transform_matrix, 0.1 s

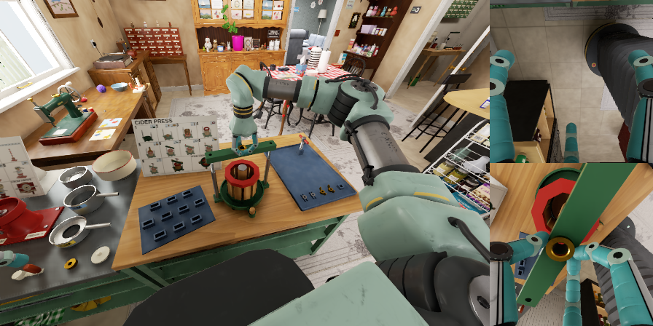R 547 -183 286, 0 -1 -100, -100 3 0, 22, tips 0 -39 146, 6 7 141, -6 7 140. L 293 383 364, 0 0 -100, 36 -93 0, 142, tips 0 82 147, 71 -41 147, -71 -41 147. Base. Head -22 43. Camera 104 -8 672, 67 -28 -68, -37 -93 2
right matrix: -0.031 -1.000 -0.002 0.547 -0.999 0.031 -0.008 -0.183 0.008 0.001 -1.000 0.286; gripper: 0.022; thumb: 0.000 -0.039 0.146; index: 0.006 0.007 0.141; middle: -0.006 0.007 0.140
left matrix: 0.935 0.355 -0.002 0.293 0.355 -0.935 0.003 0.383 -0.001 -0.004 -1.000 0.364; gripper: 0.142; thumb: 0.000 0.082 0.147; index: 0.071 -0.041 0.147; middle: -0.071 -0.041 0.147
base: 0.000 0.000 0.000
head: -0.377 0.753

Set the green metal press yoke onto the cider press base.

right matrix: -0.022 -1.000 -0.020 0.545 -0.999 0.022 -0.030 -0.183 0.030 0.019 -0.999 0.284; gripper: 0.007; thumb: 0.000 -0.005 0.133; index: 0.002 -0.014 0.131; middle: -0.001 -0.014 0.129
left matrix: 0.935 0.355 -0.002 0.292 0.355 -0.935 0.003 0.383 -0.001 -0.003 -1.000 0.364
